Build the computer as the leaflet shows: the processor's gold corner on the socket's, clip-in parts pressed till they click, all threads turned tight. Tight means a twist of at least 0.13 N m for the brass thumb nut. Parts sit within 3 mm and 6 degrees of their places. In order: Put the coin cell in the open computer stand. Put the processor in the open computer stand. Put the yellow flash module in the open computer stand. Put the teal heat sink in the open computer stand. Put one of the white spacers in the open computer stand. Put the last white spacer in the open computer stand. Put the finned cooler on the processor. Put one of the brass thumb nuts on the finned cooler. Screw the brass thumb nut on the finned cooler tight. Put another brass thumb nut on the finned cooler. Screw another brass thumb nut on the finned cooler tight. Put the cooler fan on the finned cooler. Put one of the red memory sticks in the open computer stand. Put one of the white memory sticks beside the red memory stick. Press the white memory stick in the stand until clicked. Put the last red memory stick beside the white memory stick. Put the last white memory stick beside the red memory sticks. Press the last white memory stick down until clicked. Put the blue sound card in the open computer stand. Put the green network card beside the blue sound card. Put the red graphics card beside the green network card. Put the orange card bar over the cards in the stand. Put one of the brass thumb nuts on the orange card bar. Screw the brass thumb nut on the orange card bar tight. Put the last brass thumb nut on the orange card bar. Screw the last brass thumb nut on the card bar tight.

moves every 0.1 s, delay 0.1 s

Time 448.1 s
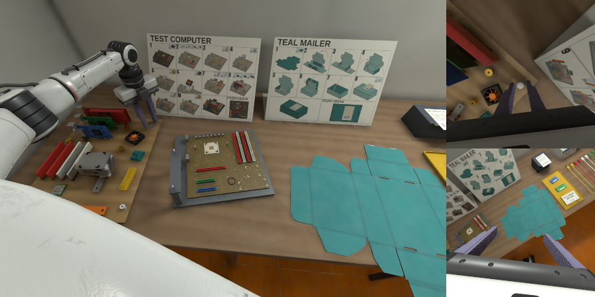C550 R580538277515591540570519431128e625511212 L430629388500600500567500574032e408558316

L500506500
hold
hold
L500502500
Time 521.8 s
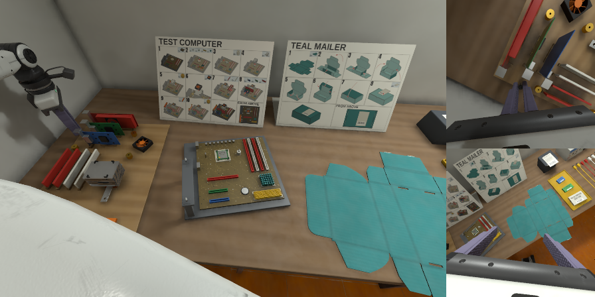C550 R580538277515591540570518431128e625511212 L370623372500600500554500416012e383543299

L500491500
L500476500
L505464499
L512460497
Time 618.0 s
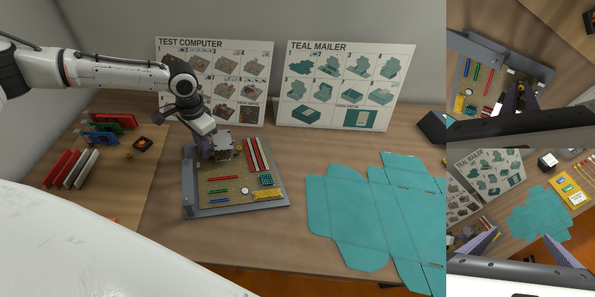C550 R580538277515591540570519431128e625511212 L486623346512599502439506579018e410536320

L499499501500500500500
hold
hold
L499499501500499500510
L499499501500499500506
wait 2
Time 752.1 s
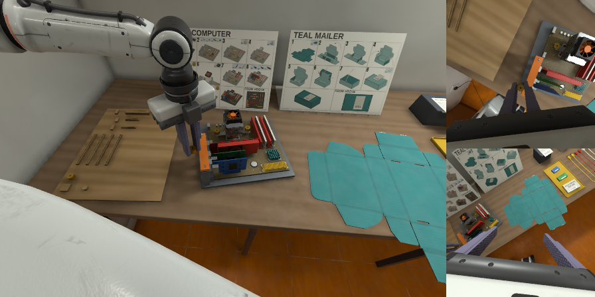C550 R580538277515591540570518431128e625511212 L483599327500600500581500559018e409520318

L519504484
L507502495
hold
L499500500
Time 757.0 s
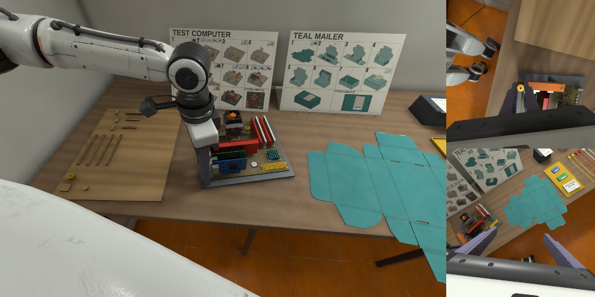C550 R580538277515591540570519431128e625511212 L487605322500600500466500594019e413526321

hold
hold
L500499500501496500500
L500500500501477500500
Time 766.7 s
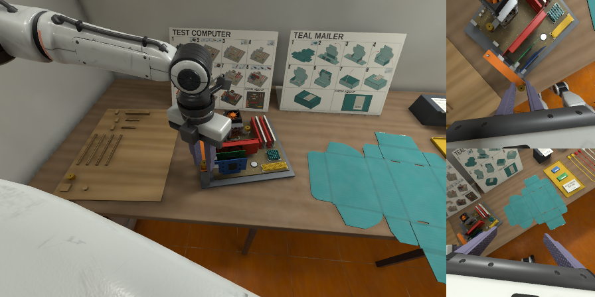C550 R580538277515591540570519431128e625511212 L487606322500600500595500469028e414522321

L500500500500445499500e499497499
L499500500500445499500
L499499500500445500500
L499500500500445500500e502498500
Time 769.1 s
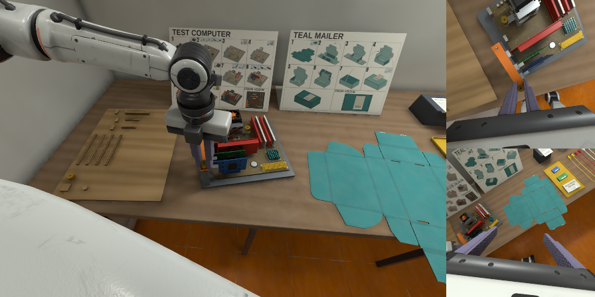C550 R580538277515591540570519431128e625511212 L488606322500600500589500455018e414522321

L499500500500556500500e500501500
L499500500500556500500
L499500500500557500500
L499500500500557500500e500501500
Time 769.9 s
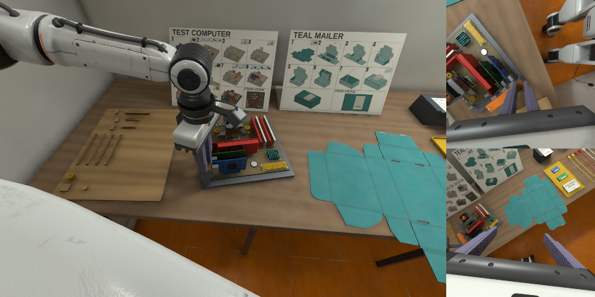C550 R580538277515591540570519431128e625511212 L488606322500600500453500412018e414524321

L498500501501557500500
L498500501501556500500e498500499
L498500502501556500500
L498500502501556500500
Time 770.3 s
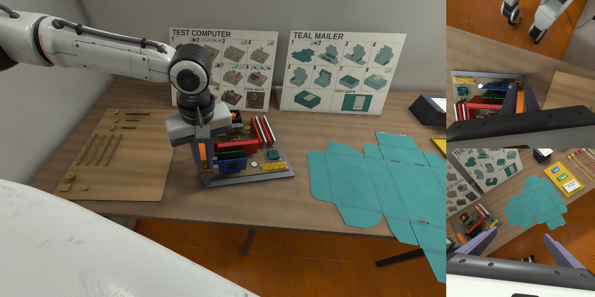C550 R580538277515591540570519431128e625511212 L488606321500600499401500487018e413525321

L498500502501556500500e500501500
L499500502501557500500
L499500502501557500500
L499500502501556500500e498499499
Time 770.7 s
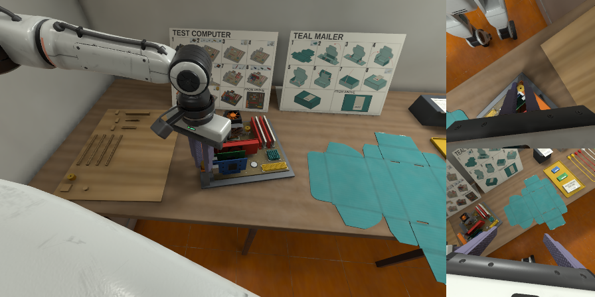C550 R580539277515591540570519431128e625511212 L487606321500600499424500566018e413526321

L499500502501552499500
L500500502501533500500
L500500502500512500500
hold
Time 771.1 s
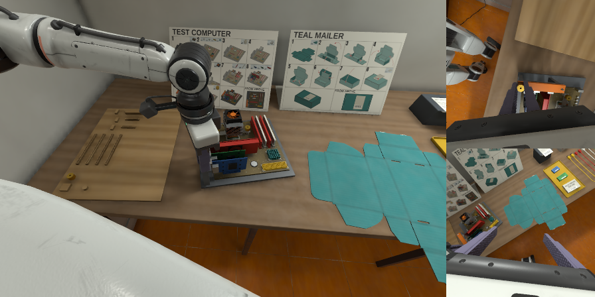C550 R580538277515591540570519431128e625511212 L487606322500600500465500594018e413526321

hold
L500500501500500500510
hold
hold
hold
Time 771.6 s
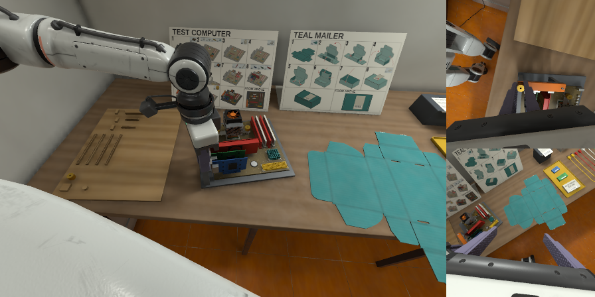C550 R580538277515591540570519431128e625511212 L487606322500600500466500594028e413526321

L500500500500495500500
L500500500500477500500
L500500499500457500500e500497500
L501500499500447500500
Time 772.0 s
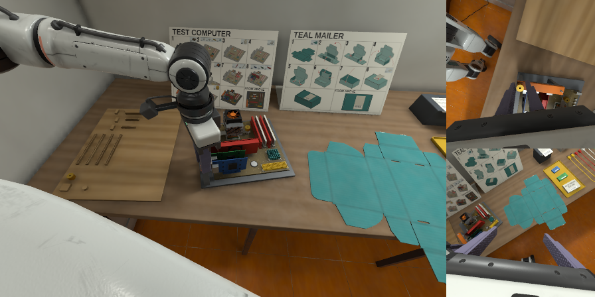C550 R580538277515591540570519431128e625511212 L487606322500600500445500584028e413525321

L501500499500445500500
L501500500500445500500e501498500
L500500500500445500500
L501500500500445500500
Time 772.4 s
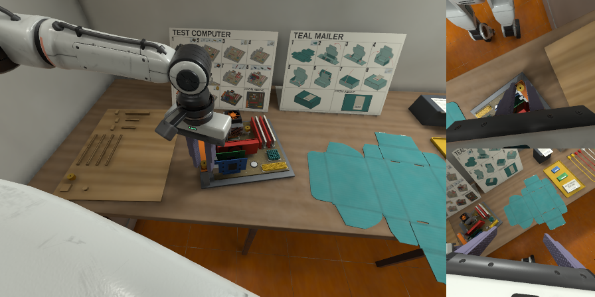C550 R580538277515591540570519431128e625511212 L487606322500600500401500517028e413525321

L501500500500445500500e501498500
L501500500500445500500
L501499500500445500500
L500500500500445500500e501497500
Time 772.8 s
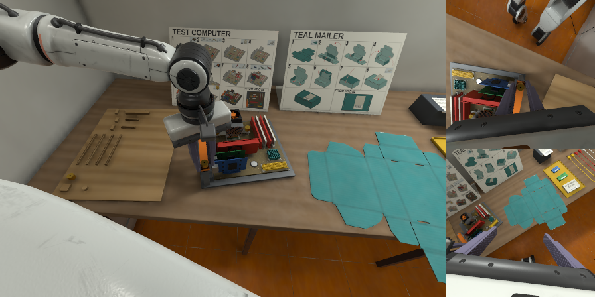C550 R580538277515591540570519431128e625511212 L488606322500600500415500447028e414524321

L500500501500445500500
L500500501500445500500
L500500501500445500500e501498500
L500500501500445500500
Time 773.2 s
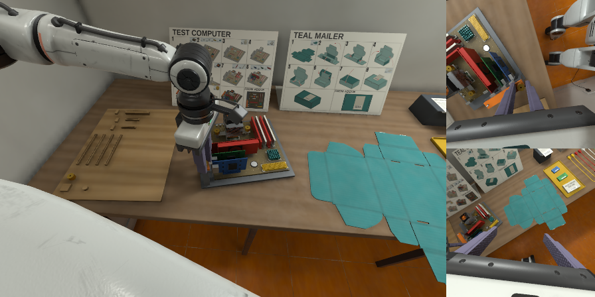C550 R580538277515591540570519431128e625511212 L488606322500600500481500402028e414524321

L500500500500445500500
L500500500500445500500e501497500
L500500501499445500500
L500500501500445500500
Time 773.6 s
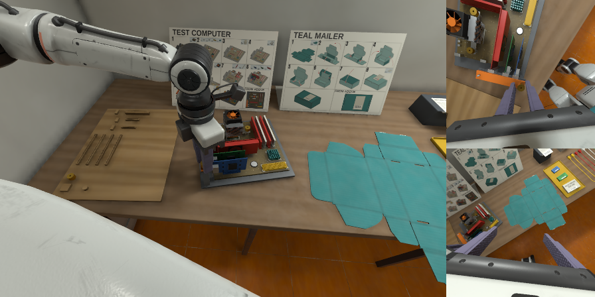C550 R580538277515591540570519431128e625511212 L488606322500600500559500420028e414523321

L499500500500445500500e498496499
L499500500500446499500
L499500500500445499500
L499500500500445500500e501499500
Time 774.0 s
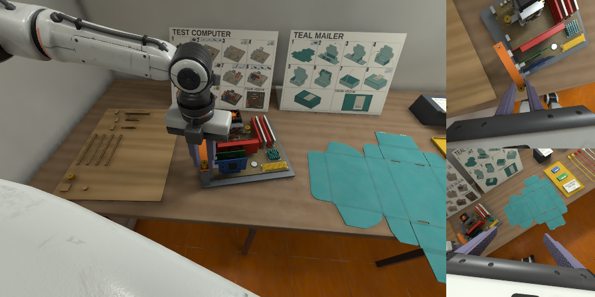C550 R580538277515591540570519431128e625511212 L488606323500600500600500499028e414522321

L499500500500445500500
L500500500500445500500e499495499
L500500499500448500500
L500500499500460500500
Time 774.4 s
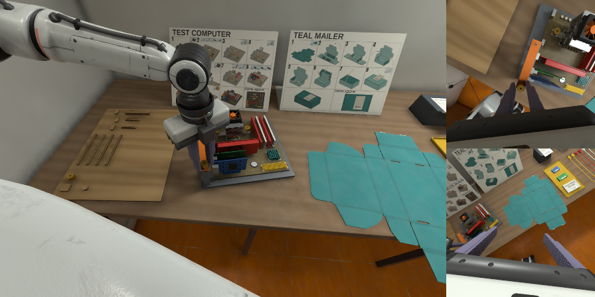C550 R580538277515591540570519431128e625511212 L487606322500600500569500572028e414520321

L500500500500475499494
L500500500500488499500
hold
L500500500
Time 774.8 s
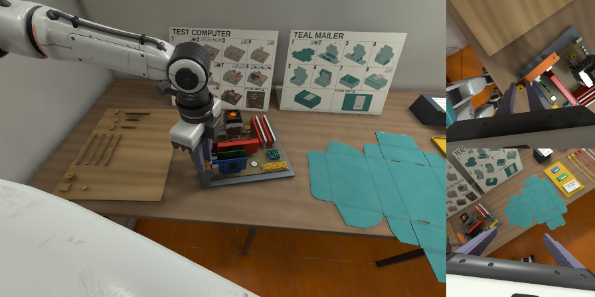C550 R580538277515591540570519431128e625511212 L487606322500600500542500591027e414521320

L500500500500500500494
hold
L500500501500500500494
hold
L500500501500504500500
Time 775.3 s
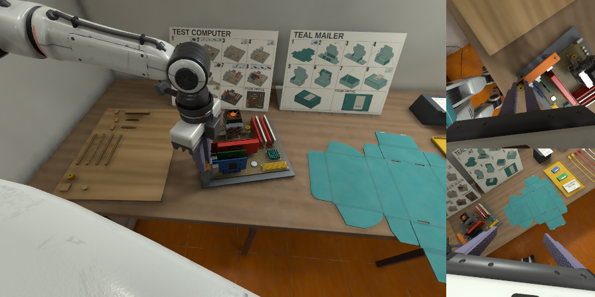C550 R580538277515591540570519431128e625511212 L487606322500600500542500591018e414521320

L500500501500524500500
L500500501500545500500e500499500
L500500501500554501500
L500500501500556501500
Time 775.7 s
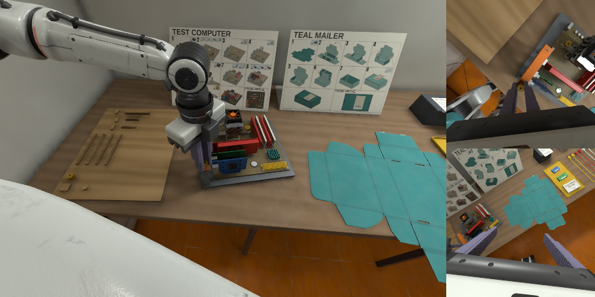C550 R580538277515591540570519431128e625511212 L487606322500600500577500564018e414521321

L500500501500556500500
L500500501500556500500e500499500
L500500500501557500500
L500500500501557500500
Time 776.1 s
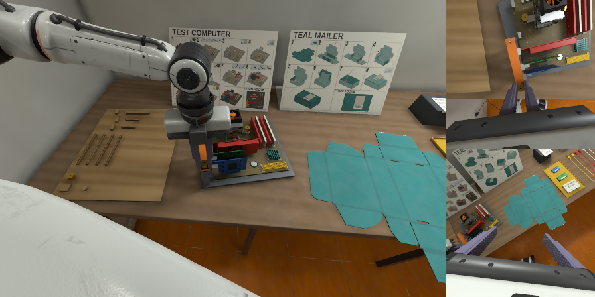C550 R580538277515591540570519431128e625511212 L488606322500600500599500485018e414522321

L500500500500556500500
L499500500500556501500e501501501
L499500500501557500500
L499500500501557500500
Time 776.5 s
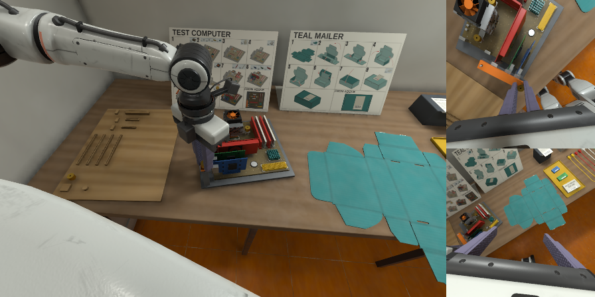C550 R580539277515591540570519431128e625511212 L488606322500600500554499416018e414524321

L499500500501556501500e501499500
L499500500501556501500
L498500501501557501500
L498500501501557500500e500501500
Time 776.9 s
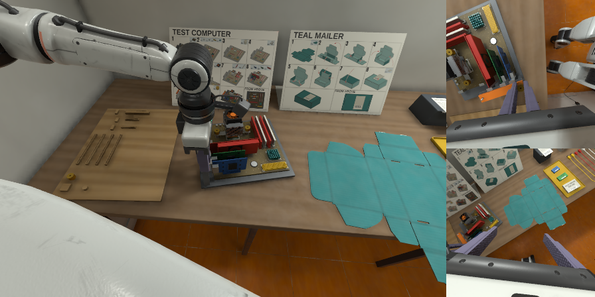C550 R580538277515591540570519431128e625511212 L488606322500600500473500404018e414524321

L498500501501556500500
L498500501501556500500
L498500501501556500500e499500499
L498500502501557500500
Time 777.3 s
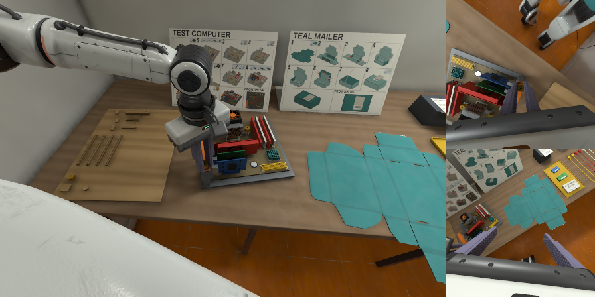C550 R580539277515591540570519431128e625511212 L488606321500600499415500447018e414525321

L498500502501557500500
L499500502501556500500e499500500
L499499502501556500500
L499499502501556499500
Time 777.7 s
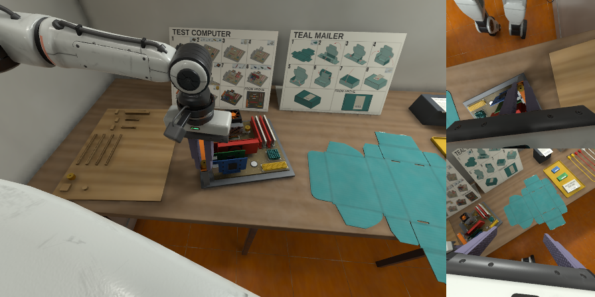C550 R580538277515591540570519431128e625511212 L488606321500600499408500538018e414525321

L499499502501557499500e499501499
L499499502501553500500
L500499502500533500500
hold
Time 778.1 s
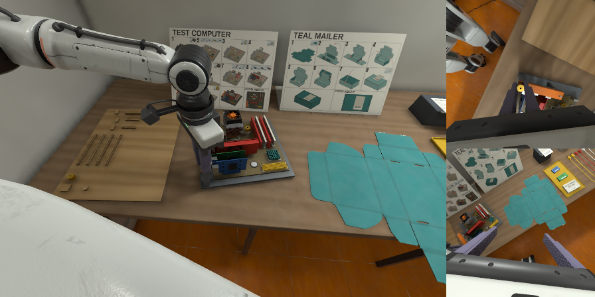C550 R580539277515591540570519431128e625511212 L487606322500600500462500592018e413526321

hold
hold
L500499501500500500510
hold
hold
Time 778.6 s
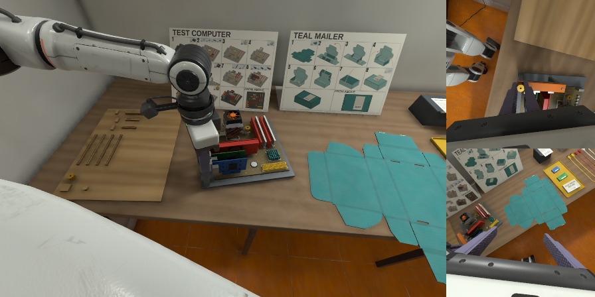C550 R580539277515591540570519431128e625511212 L487606322500600500466500594018e413526321

hold
L500500500
hold
L500500500500487500500
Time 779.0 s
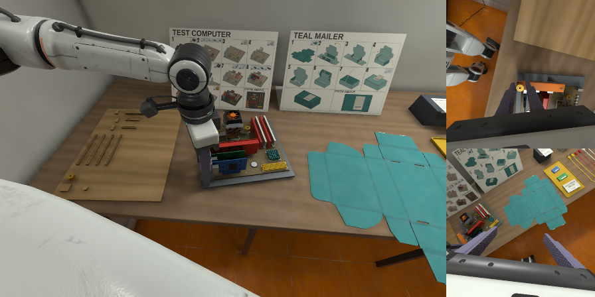C550 R580539277515591540570519431128e625511212 L487606322500600500466500594028e413526321

L500500499500465500500e501498500
L501500499500450500500
L501500499500446500500e501497500
L500501500500445500500
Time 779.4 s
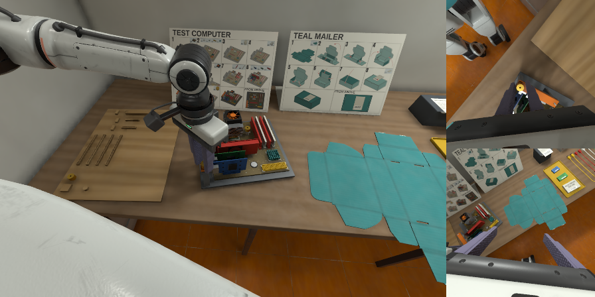C550 R580539277515591540570519431128e625511212 L487606322500600500416500554028e413526321

L500500500500445500500
L501500500500444500500e501497500
L501500500500444500500
L501500500500445500500
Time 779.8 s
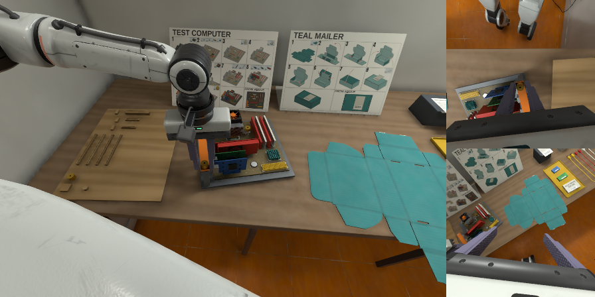C550 R580538277515591540570519431128e625511212 L488606322500600500403500474028e414525321

L501500500500445500500e501497500
L501500500500445500500
L500500500500445500500
L500500501500444500500e501498500
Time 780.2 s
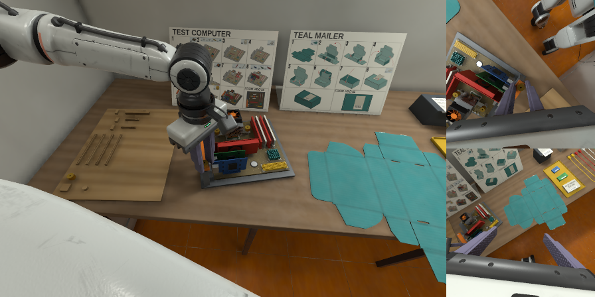C550 R580538277515591540570519431128e625511212 L488606322500600500445500417028e414524321

L500500501500444500500
L500500501500445500500
L500500500500445500500e501497500
L500500501500444500500
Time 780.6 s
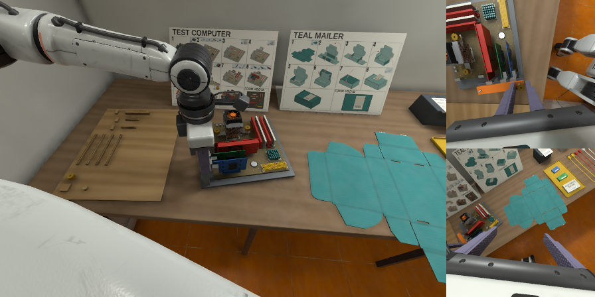C550 R580538277515591540570519431128e625511212 L488606322500600500534500406028e414523321

L500499501499444500500
L499500500499445500500e498497499
L499500500500445500500
L500500500500445500500
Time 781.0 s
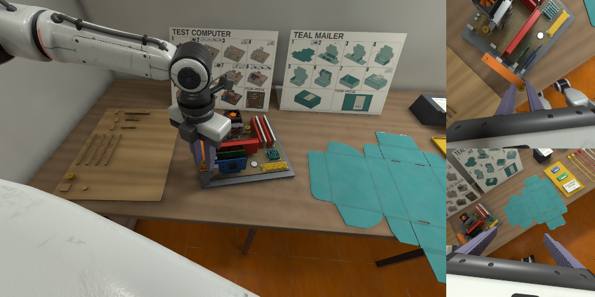C550 R580538277515591540570519431128e625511212 L488606322500600500593500462028e414522321

L500500500500445500500
L499500500500452500500e498496499
L499500500500467500500
L500500500500482500494
